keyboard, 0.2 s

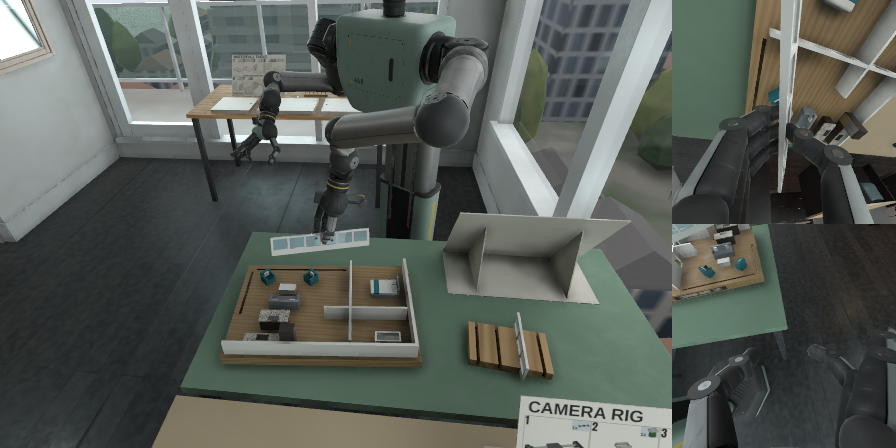R -293 649 1283, -16 70 -69, -98 0 22, 56, tips 0 -37 145, 23 98 133, 0 36 147, -23 100 132. L -52 682 867, -26 95 -19, 18 -15 -97, 0, tips 0 8 144, 23 -5 146, 0 -5 146, -23 -6 146. Base. Camera 868, -2 59 81, 100 3 0

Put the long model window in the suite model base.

L> a37 f19 w22 k1 e6 thumb 0 -4 -3 index 0 2 -2 middle 0 2 -1 ring 0 3 -1
